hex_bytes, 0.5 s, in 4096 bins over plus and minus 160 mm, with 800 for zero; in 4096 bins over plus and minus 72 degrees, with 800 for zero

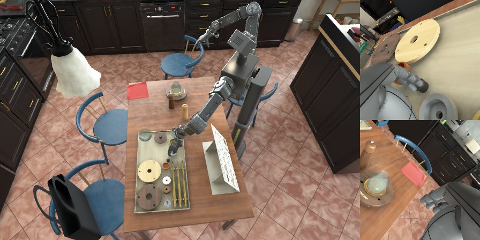R 190 1123 1566, 0 100 0, -98 0 -22, 81, tips 13 -10 103, 18 89 104, 3 90 105, -11 90 102, -24 88 86. L -58 1458 757, -1 100 1, 62 0 78, 72, tips 13 3 104, 20 -81 106, 6 -81 105, -8 -33 55, -18 -32 50. Base. Camera 1516, 0 81 58, 100 0 0

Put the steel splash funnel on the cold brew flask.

8027FA7FE80080080000080080080080080080080080080080080080080080080080A8147FC8008008001B8800800800800800800800800800800800800800800800800800800
